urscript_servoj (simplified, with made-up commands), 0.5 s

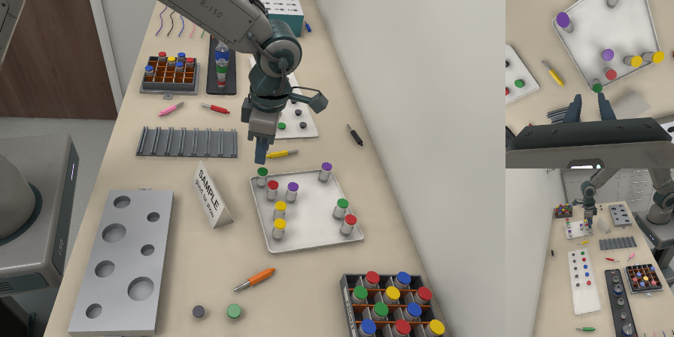R joints -1 27 -1 99 1 54 24, 573 8 88, 0 1 -100, -41 -91 -1, 30. Torso joints 477. Camera 403 -495 587, 20 66 -72, 97 -22 7
servoj([-0.0198, 0.4760, -0.0127, 1.7289, 0.0208, 0.9346, 0.4169])
rq_move(185)
set_torso([0.477])

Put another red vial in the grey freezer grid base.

servoj([0.0732, 0.5257, -0.0330, 1.6822, 0.0293, 0.9299, 0.3169])
